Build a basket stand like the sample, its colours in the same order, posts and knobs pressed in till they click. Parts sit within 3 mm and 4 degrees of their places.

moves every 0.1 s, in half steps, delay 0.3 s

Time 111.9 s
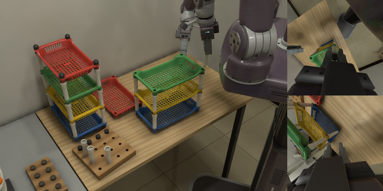C540 R541717581490579440515561578025e563609591 L557679529517599498496499400022e558567488

hold
hold
R498498495 L499500493
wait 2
R502496497
hold
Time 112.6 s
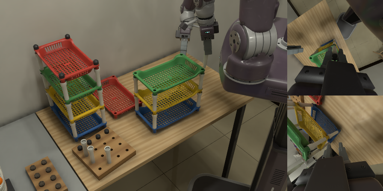C540 R541718581490579440515561578025e562609591 L557679529517599498496499400022e558567488

L502498497
hold
hold
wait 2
L494502499
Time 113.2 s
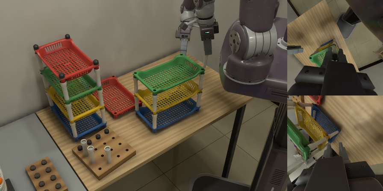C540 R541717581490579440515561578025e562609591 L557679529517599498496499400022e558567487

L488508500
L490516501
L498524499502500501500
L501528498
L502528497
L503522495
